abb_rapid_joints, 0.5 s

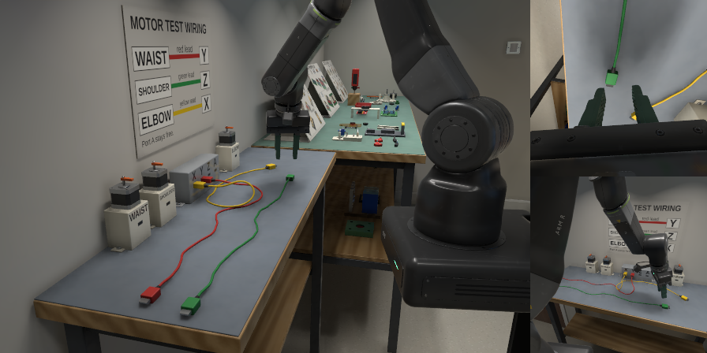R joints 38 39 99 -19 33 60, 389 -381 81, 4 -25 -97, 99 13 0, 35. Torso joints 488. Camera 332 744 362, 10 -95 -29, -99 -10 -1
MoveAbsJ [37.5,38.8,99.2,-19.3,32.6,60.3], vmax, fine, tool0;
g_MoveTo 35.0;
Set_torso [488.2];

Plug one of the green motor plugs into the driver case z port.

MoveAbsJ [38.0,40.3,99.0,-21.7,33.3,68.6], vmax, fine, tool0;
